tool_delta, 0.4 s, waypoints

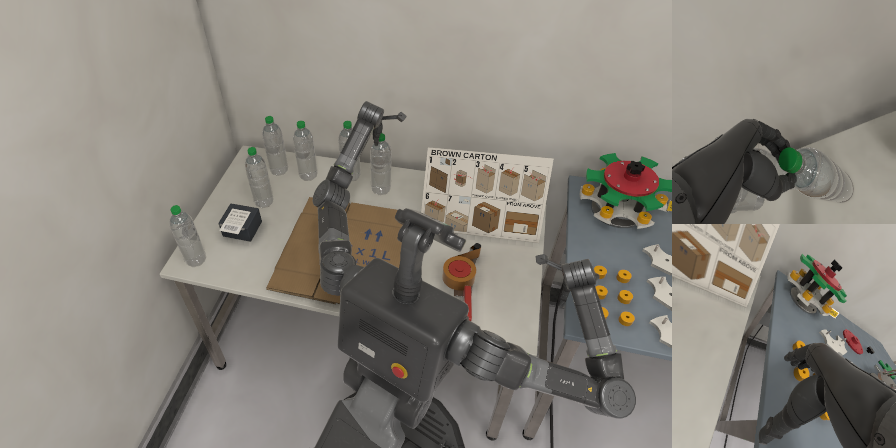R 590 1335 944, 0 100 0, 61 0 80, 96, tips 15 -12 123, 21 106 124, 4 106 125, -13 107 122, -28 104 102. L 58 1238 1582, 0 100 5, -7 5 -100, 18, tips 14 -27 124, 25 -62 125, 7 -57 124, -10 -43 56, -22 -42 51. Base. Camera 2228, -5 73 68, 100 7 0

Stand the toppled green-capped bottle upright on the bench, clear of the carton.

R500500499500500500500 L500500500500500500521t501513500i500487500m500483501r500502504l501503503 B500500500
